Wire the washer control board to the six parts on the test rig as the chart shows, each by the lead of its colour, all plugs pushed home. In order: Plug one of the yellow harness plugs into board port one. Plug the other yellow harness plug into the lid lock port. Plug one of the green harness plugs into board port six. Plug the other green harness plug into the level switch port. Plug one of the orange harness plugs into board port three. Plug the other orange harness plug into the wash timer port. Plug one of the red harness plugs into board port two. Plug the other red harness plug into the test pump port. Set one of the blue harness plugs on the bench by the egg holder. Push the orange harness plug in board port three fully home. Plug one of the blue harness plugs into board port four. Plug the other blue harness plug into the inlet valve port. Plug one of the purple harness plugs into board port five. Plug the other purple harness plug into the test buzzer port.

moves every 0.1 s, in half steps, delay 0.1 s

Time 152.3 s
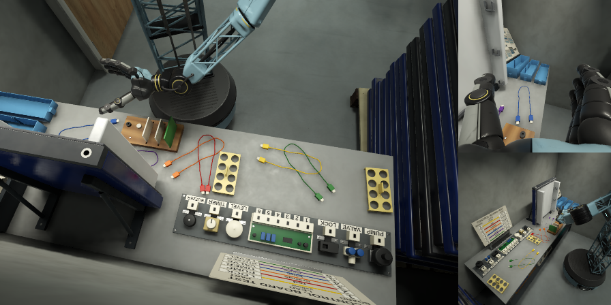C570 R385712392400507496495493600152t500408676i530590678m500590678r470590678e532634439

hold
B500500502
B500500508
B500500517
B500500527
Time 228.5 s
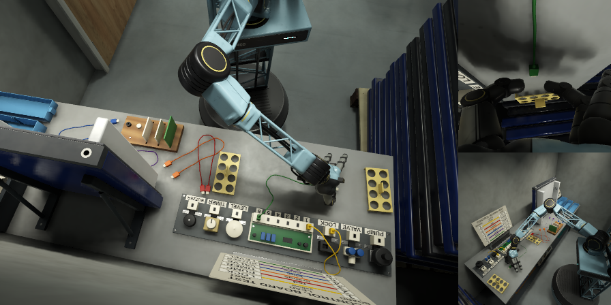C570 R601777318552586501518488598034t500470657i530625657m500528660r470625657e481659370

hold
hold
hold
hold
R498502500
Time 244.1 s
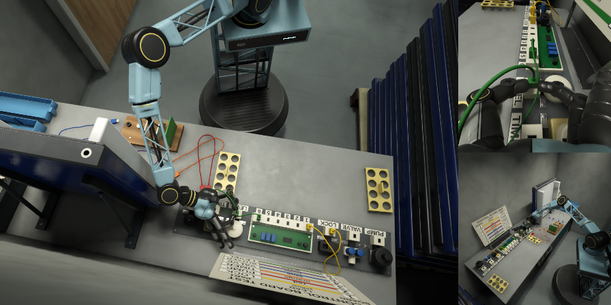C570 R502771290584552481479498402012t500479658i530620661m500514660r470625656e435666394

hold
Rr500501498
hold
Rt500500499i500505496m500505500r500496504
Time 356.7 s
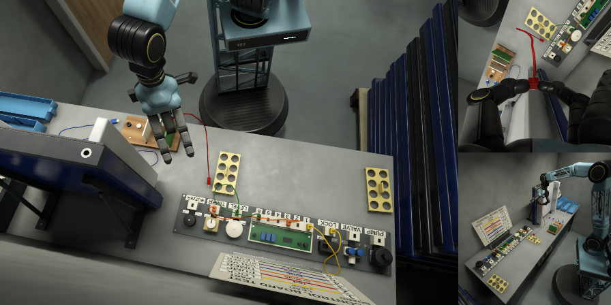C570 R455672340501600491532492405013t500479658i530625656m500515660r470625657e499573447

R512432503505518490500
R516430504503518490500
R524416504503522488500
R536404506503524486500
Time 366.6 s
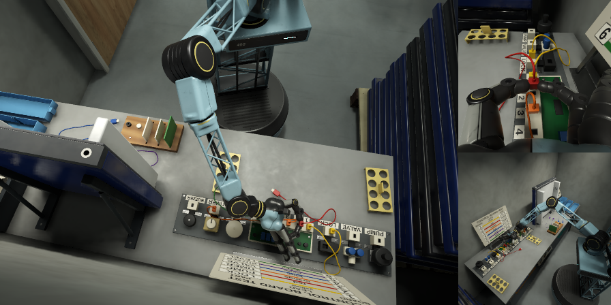C570 R562764279585549480477500403013t500479658i530625657m500515660r470625657e471655374

R496512502
R483510512500502500500e489498505
R474504518
R470498523
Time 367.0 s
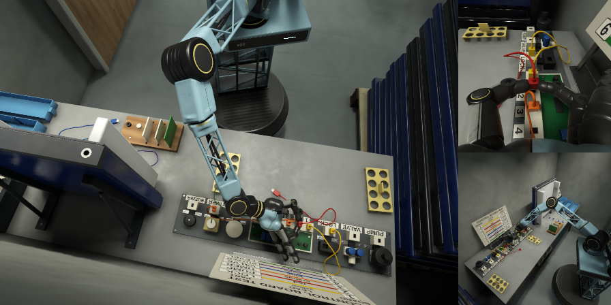C570 R560766280585549479476499403013t500479658i530625657m500515660r470625657e470657374

R467498525
R468500523
R468500523
R467500525
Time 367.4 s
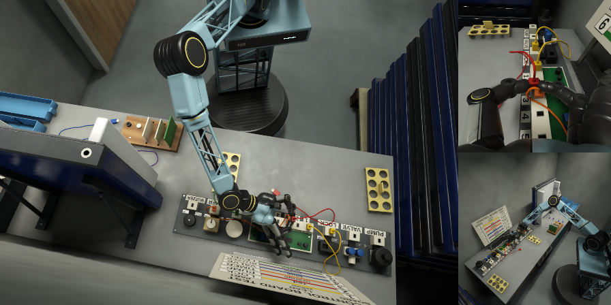C570 R554766284585548478476499403013t500480658i530625657m500516660r470625657e465654377

R467502525
R481504512
R498506498
R514506483
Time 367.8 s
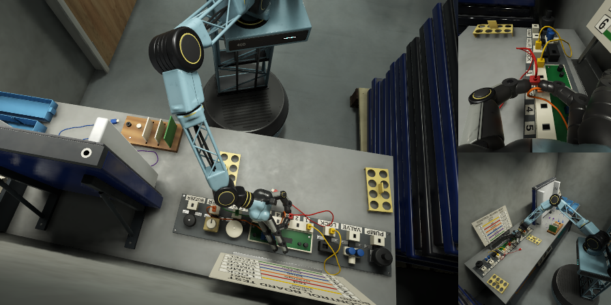C570 R552765287585548479477499403012t500482658i530625657m500517662r470625657e462653379

R524506476
R533506473
R535500475
R532500479
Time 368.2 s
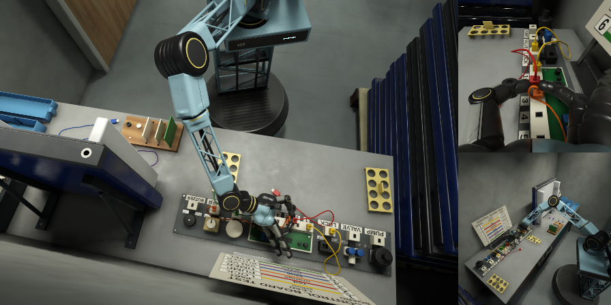C570 R556765282585549479476499403012t500481658i530625657m500516662r470625657e466654377

R524500484
R513500491
hold
hold
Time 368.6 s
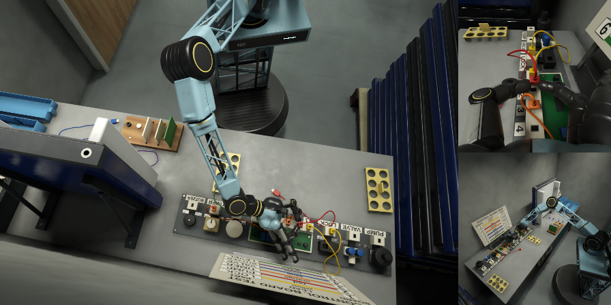C570 R560766280585549479476500403012t500482658i530625657m500516662r470625657e470656375

hold
R500500498
R498502496
R496506496500502500500
R498510498
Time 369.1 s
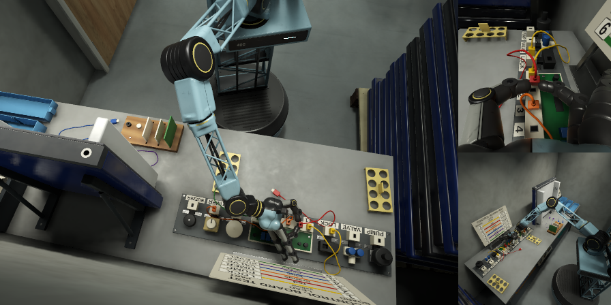C570 R560766279585548479476499403012t500482658i530625657m500516662r470625657e470657374

R500510500
R500510500
R500508500
hold
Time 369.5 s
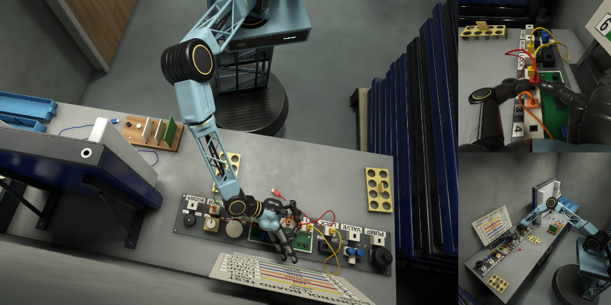C570 R560768279585548478475500403012t500482658i530625657m500516662r470625657e470658374

hold
hold
R500502502
R500506500
R500510500
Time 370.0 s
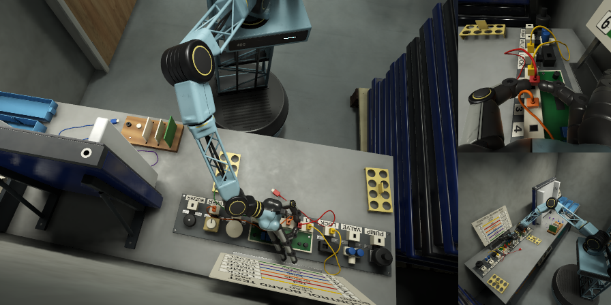C570 R560768279585548478475499403012t500482658i530625657m500517662r470625657e470659374

R500516500
R500500500
hold
hold
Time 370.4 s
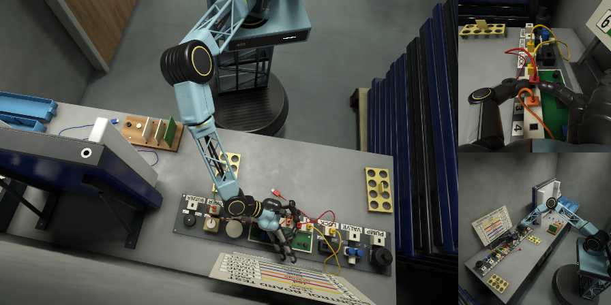C570 R560769279585548478475499403012t500481658i530625657m500516662r470625657e469659374

hold
hold
hold
R498494502
R496488502
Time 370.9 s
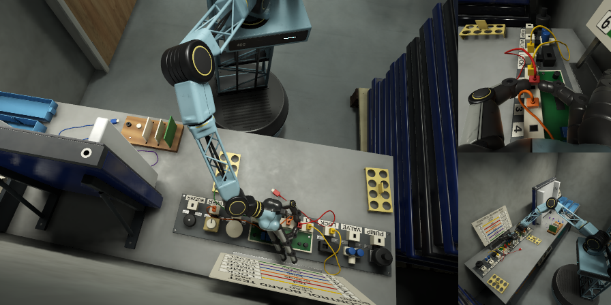C570 R560769279585548478475499403012t500481658i530625657m500516662r470625657e470659374

R496488502
hold
hold
hold
R500498500501496508500
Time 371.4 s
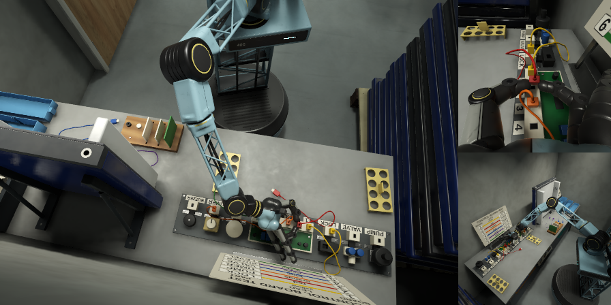C570 R559767279585549478475499403012t500481658i530625657m500516662r470625657e469657375

R500496502504492519500
R502492502505490527500
R502494504505492527500
R500494502504494519500
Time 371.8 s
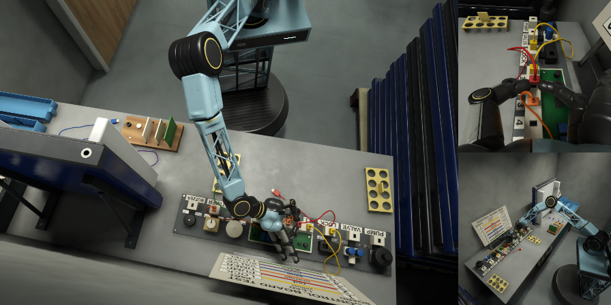C570 R559766280579559483480499402012t500481658i530625657m500516662r470625657e476651374

hold
R498500500
hold
hold
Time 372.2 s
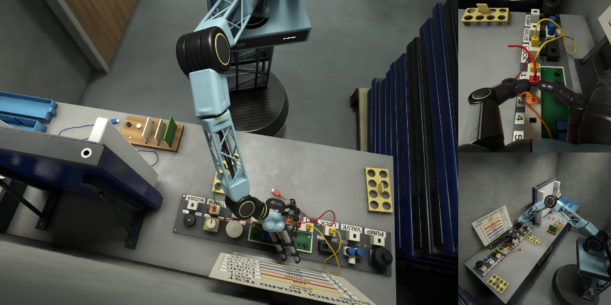C570 R559766280576564486482500402012t500481658i530625657m500516662r470625657e482647373

R500502500
R498504500
R498506500
R498508500
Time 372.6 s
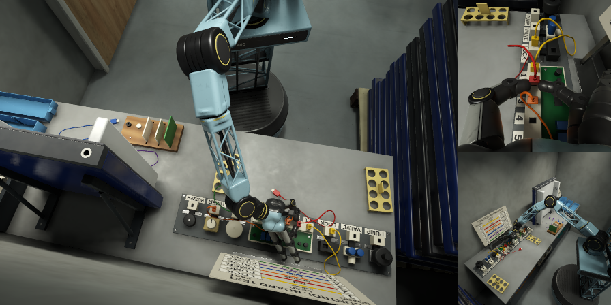C570 R559766280576564486482500402012t500481658i530625657m500516662r470625657e483647373

R500510500
R500512500
R500512500
R500510500
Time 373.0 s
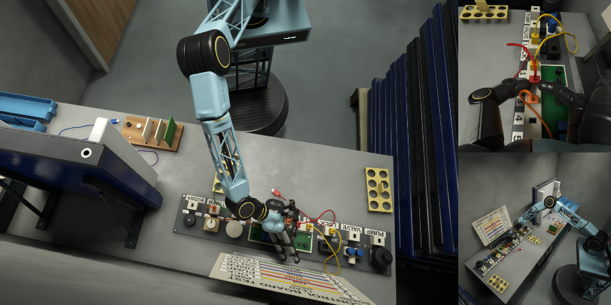C570 R559768280576564486482500402012t500481658i530625657m500516662r470625657e482649373

R500500500
hold
hold
hold
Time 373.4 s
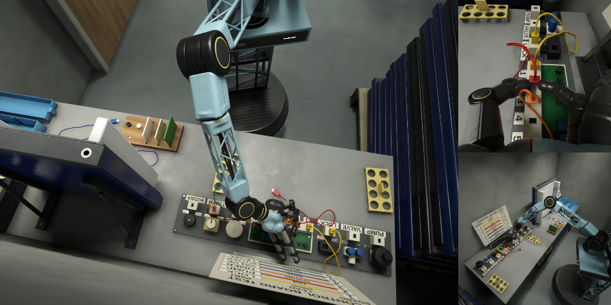C570 R559769280576564486482500402012t500481658i530625657m500516662r470625657e482649373

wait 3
R500502500
R500508500
R500512500
R500514500
R500500500
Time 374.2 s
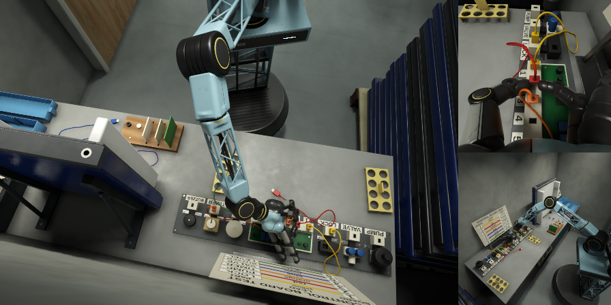C570 R559769280576563486482500402012t500481658i530625657m500516661r470625657e482650372

hold
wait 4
Rt500514492m500476485
Rt500505498m500491496r500501500
Rt500499500m500500501
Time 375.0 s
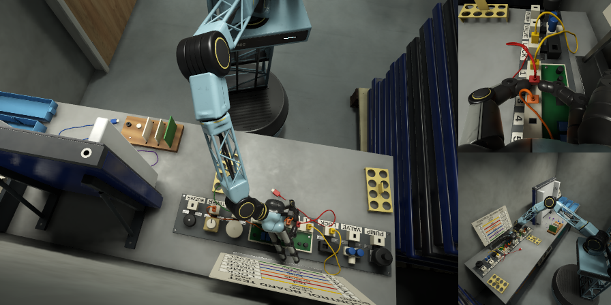C570 R559769280576564486482500402012t500481658i530625657m500516662r470625657e482649373

Rm500501500
Rt500499500
Rt500498500m500502500
Rt500496500m500504500
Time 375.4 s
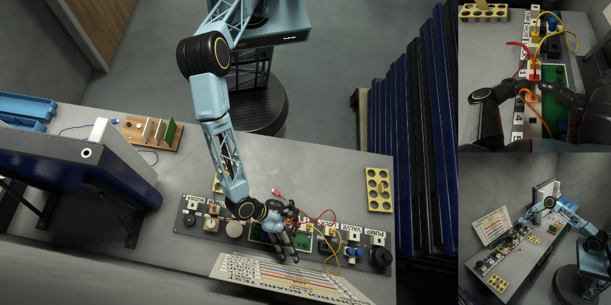C570 R558769280576564486482500402013t500480658i530625657m500516662r470625657e482649373

Rt500494500i500499500m500507500
Rt500492500m500509499
Rt500493500m500508499
Ri500505496
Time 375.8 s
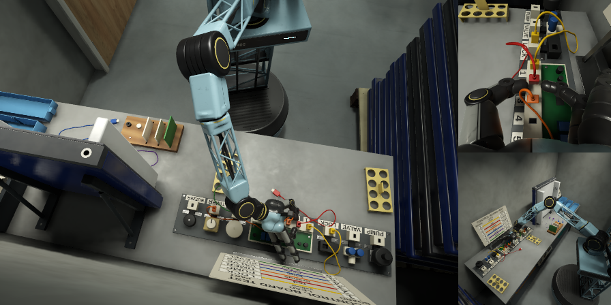C570 R559769280576564486482500402025t500475658i530622660m500523662r470625657e482649373

Ri500505496m500502499
Rt500499500r500499500
hold
hold
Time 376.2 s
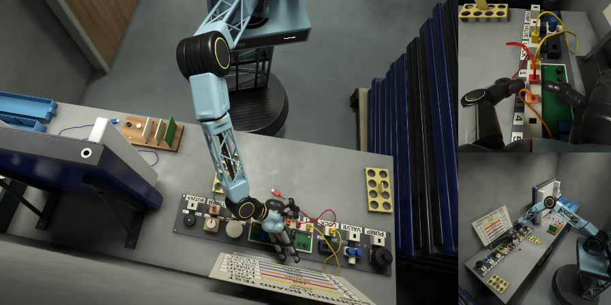C570 R559769280576564486482500402034t500470658i530624658m500527660r470625657e482649373

hold
R500494500499500492500r500501500
R500490500498500484500
R496490500496500478500
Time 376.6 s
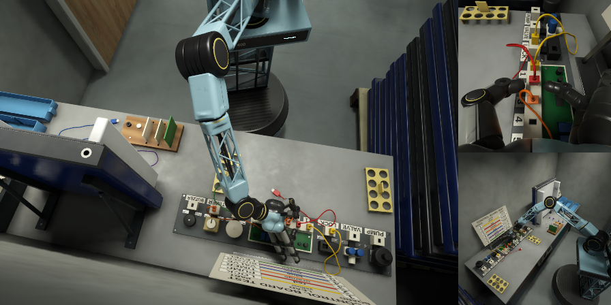C570 R559769280578561485482500402034t500470658i530625657m500527660r470626656e481650373

R498492500496498480500
R500494500497498486500
hold
hold
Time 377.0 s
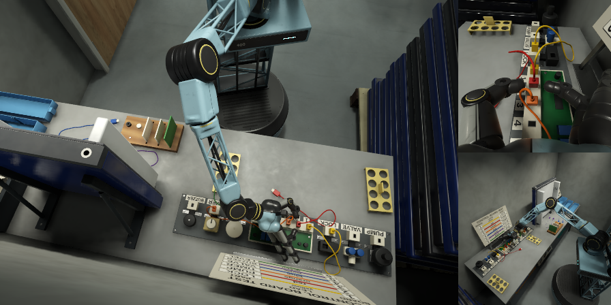C570 R559767280584552485483500401034t500470658i530625657m500527660r470625657e474656373

hold
R508508501499500494500
R518512500499500490500
R516512502499502490500
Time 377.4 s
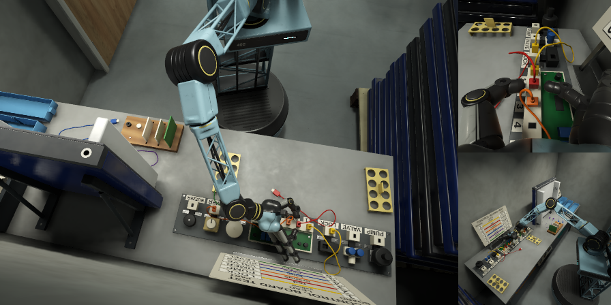C570 R560768280586549485483499401034t500470658i530625657m500527660r470625657e473658373

R508504501
hold
R500500500
hold
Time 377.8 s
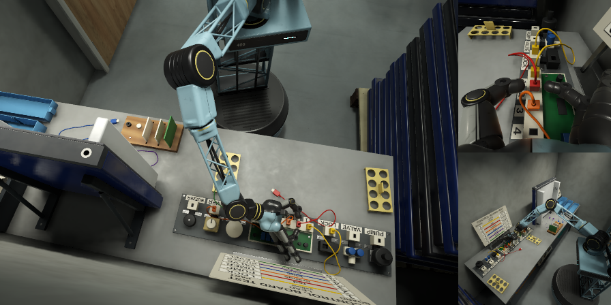C570 R561769280587547484482500402034t500470658i530625657m500527660r470625657e471661373

Rt500504500m500496500
Rt500505500m500495500
Rm500495500
Rt500503500m500495500
Rt500503500m500495500
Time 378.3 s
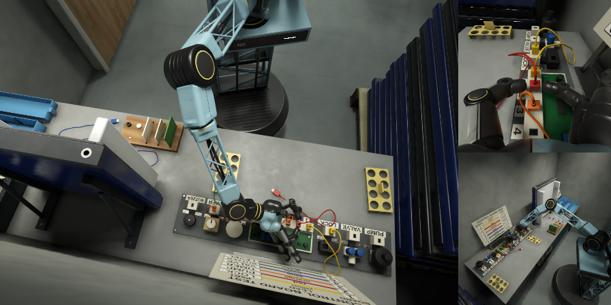C570 R561769280587547484482500402026t500474658i530625657m500523660r470625657e471661373

Rt500503500m500495500
Rt500504500m500495500
Rt500504500m500495500
Rt500502498m500495497
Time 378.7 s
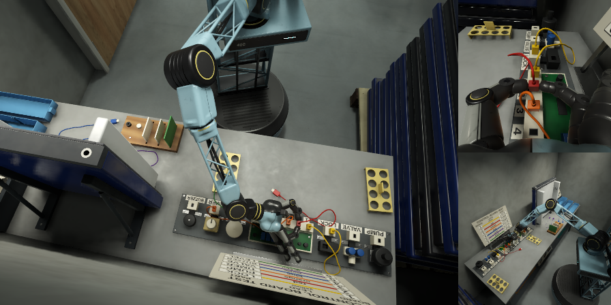C570 R561769280587547484482500402018t500477658i530625657m500518660r470625657e471661373

Rt500509494i500496503m500484490r500496503
Rt500515490i500493506m500474483r500493506
Rt500517490i500493506m500473482r500493506
Rt500518490i500492506m500471481r500492506
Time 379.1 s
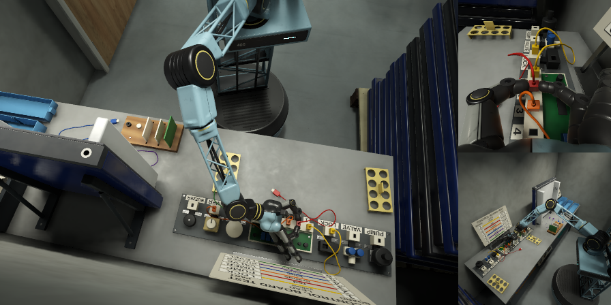C570 R561769280587547484482500402015t500478657i530622659m500516659r470622659e471661373

Ri500492506r500492506
Rt500517491i500492506r500492506
Ri500492505r500492505
Ri500492505r500492505
